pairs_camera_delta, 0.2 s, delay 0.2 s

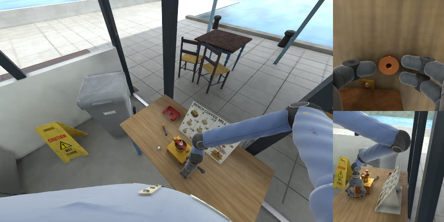R 166 420 866, 0 64 77, -72 53 -45, 38, tips 0 -32 159, 15 29 160, -15 29 160. Camera 945, 0 -64 -77

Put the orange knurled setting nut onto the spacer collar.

position x=+0 y=+6 z=+7 rotation rx=+0.2 ry=-0.1 rz=+0.1 grip=-1 thumb thumb_x=+0 thumb_y=+0 thumb_z=+0 index index_x=+0 index_y=+0 index_z=+0 middle middle_x=+0 middle_y=+0 middle_z=+0
